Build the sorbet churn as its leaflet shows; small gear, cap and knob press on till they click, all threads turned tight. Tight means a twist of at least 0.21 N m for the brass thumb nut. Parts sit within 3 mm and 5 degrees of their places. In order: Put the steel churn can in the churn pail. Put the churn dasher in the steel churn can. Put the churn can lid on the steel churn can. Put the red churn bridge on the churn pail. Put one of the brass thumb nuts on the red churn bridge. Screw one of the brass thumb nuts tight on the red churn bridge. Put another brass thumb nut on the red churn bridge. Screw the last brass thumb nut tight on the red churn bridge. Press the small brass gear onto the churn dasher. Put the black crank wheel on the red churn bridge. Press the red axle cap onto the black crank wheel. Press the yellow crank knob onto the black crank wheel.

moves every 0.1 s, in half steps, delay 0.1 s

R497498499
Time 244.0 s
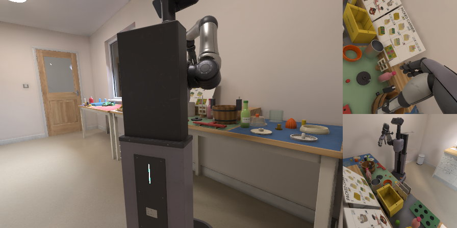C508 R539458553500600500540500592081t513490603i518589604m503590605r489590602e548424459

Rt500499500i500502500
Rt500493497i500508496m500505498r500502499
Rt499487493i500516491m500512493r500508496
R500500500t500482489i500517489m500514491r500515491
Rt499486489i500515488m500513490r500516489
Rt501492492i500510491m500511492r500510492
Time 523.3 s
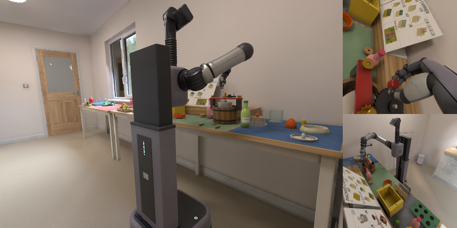C508 R604495565499600500514500599012t512525604i520551606m506550605r491537547e595452468

R548542493499530498500
R520542498
hold
hold
hold
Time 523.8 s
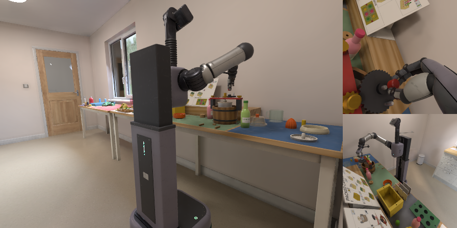C508 R613501564500600500531500595012t512525604i520551606m506550605r491537547e595453468

hold
hold
R496508499502500499500
R496518499504500501500
R496524499
R496526499
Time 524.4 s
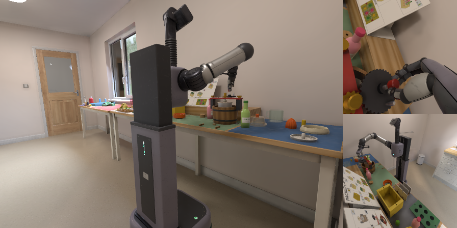C508 R612503564499600501531499595012t512525604i520551606m506550605r491537547e596454467

R496522501502500499500
R496520501
R496514501t503514496i498490496m499496499
hold
hold
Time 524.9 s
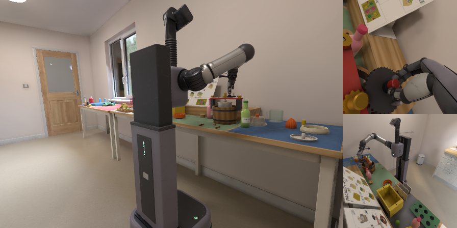C508 R612507564499600502531498595012t512525604i520551605m505550605r491537547e596455467

hold
R498504501t503517494i499489496m500496498
R498508501t504524491i498486494m500492496
R498514501t504524490i498485494
R498518501t504525490i497484494m500491496
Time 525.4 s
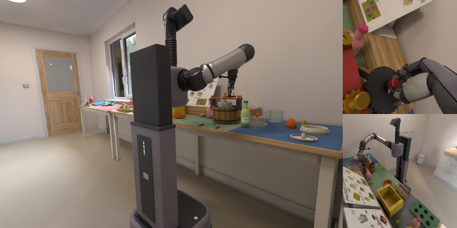C508 R612507564500600502531498595011t513526604i520551605m505549605r491537547e596455467

R496524501
R496528501
hold
R496526501
Rt504525490i498487495m500491496
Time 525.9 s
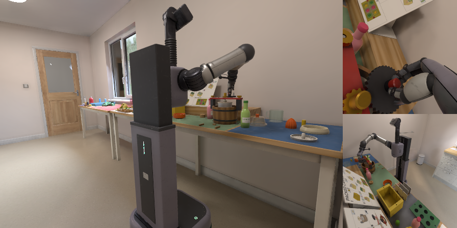C508 R613508564500600504531496595010t512526604i520551605m505548604r491537547e596455467

hold
hold
R496516501t503522492i498488496m499492497
R496510501t503520493i498490497m499493498
R496504501t503519494m500494498
R496496501t503517494i498491497m500495498
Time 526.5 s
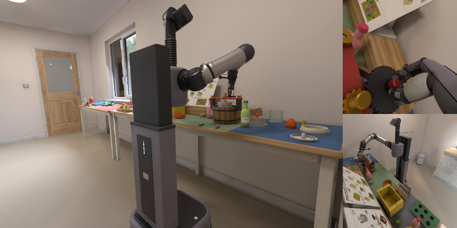C508 R613508564500600503531497595010t511526604i520551606m504548604r491537547e596455467

R496494501t503516495
R496492501i499491497
Rt503515495e504504499
Rt502514495
Rt502513496i498492497m501495497
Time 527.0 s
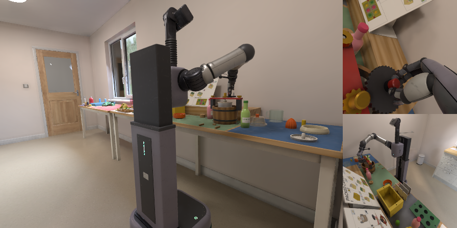C508 R613508564499600502531498595011t512526604i521551606m504548605r491537547e596455467

Rt502514495
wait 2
Rt501507498i499496499m500497499
Rt500500501i500499500m499500500
Rt500499500i500501500m500502500
Rt500498500i500503500m500503500
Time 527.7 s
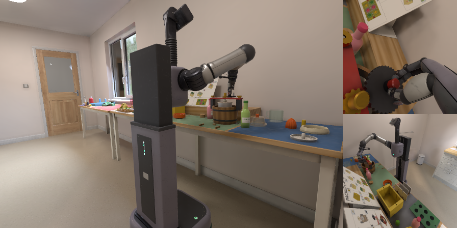C508 R613508564500600502531498595013t512525604i520552606m505549605r491537547e597455467

Rt500497500i500504500m500504500
Rt500493500i500508500m500509500r500499502
Rt501495500r500499504
Rt501498500r500499504
Rr500499505
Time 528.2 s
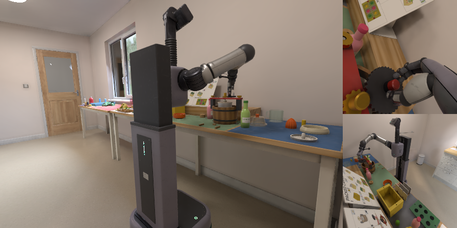C508 R612507564500600502531498595029t512518605i520560606m505559605r491536550e597455467

Rr500499504
R497482499r500499504
R499452498i500499500
R515440481500506500500
R541452450500516500500
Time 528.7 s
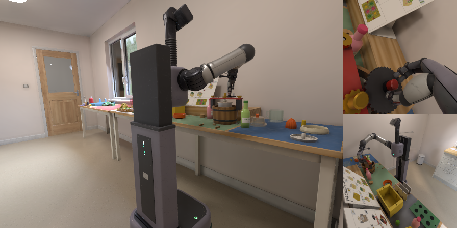C508 R613504563499600502531498595029t512519605i520560606m505560605r491534555e596454466

R567482418498526501500t500497500i500503500m500504501e502506432
R585510396498532501500e504518419
R593528387498536501500t500495500i500505500m500505501e505528415
R596538384497538499500t500497500m500503500e502532418
R595542382497538499500
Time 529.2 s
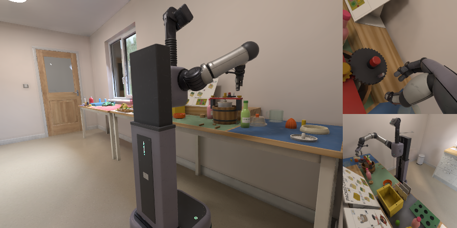C508 R626502547499600502547498588037t512515605i520564606m505564606r491534555e597457452

R595542382497538499500
R597542382498538501500
R597542382498538501500
R597542382498538501500e495540445
R597544382497538499500e495542451
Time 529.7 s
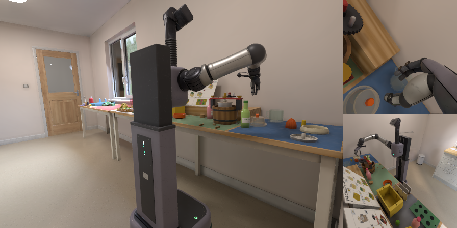C508 R645511525500600501568499574039t512514605i520565606m505565606r491534555e596463439

R588556393497534499500
R571576413497528499500
R548588439498520501500
R527592466
R510574484
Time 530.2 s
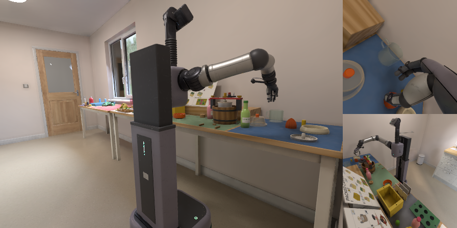C508 R660523507499600500581500559039t512514605i520565606m505565606r491534555e596470435

R503546495
hold
R498506501
hold
hold
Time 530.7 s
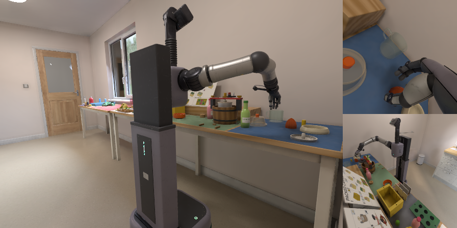C508 R661531506499600500581501558039t512514605i520565606m505565606r491534555e596471435

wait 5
B504499500
B515496498
B531493497
B545489496
B553487495
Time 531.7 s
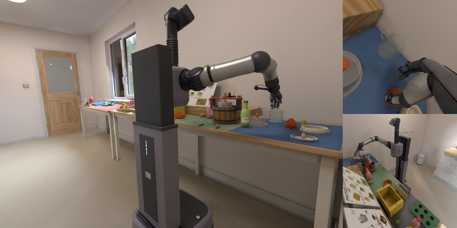C508 R667531509500600500582500558039t512514605i520565606m505565606r491534555e606471440

R504500505 B554486494
B548488495
B537491496
B521495498
hold
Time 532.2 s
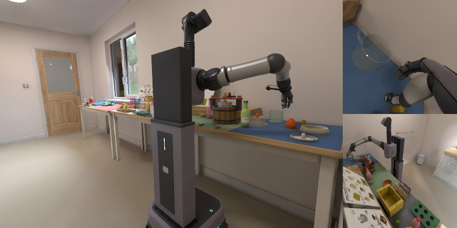C508 R691532519499600500583501556039t512514605i520565606m505565606r491534555e624471449

hold
R493496498
hold
hold
hold
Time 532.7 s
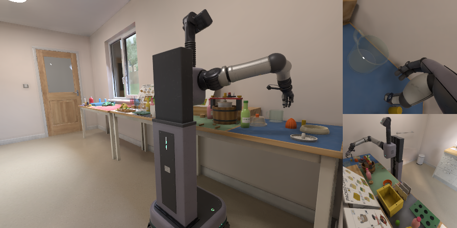C508 R690531519499600500583501556039t512514605i520565606m505565606r491534555e624471449

hold
R511506482500506500500
R527516464500512500500
R548528439500518500500
R560536425499524498500
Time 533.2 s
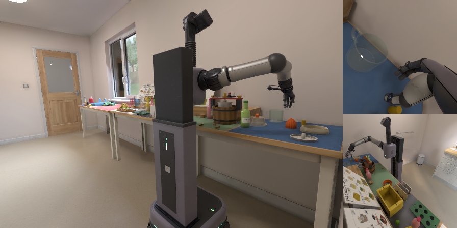C508 R693532516499600500584501554039t512514605i520565606m505565606r491534555e624472449

R567540414499526498500
R566540417499526498500
R553540433499520498500
R536540453499514498500
R517530474
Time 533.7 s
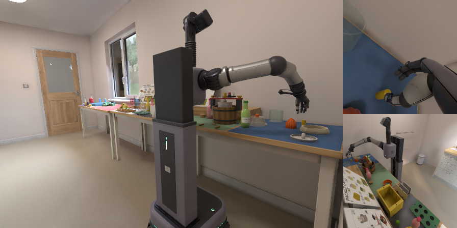C508 R704539502500600500591500541039t512514605i520565606m505565606r491534555e625474449

R507518487500504500500
hold
hold
hold
hold
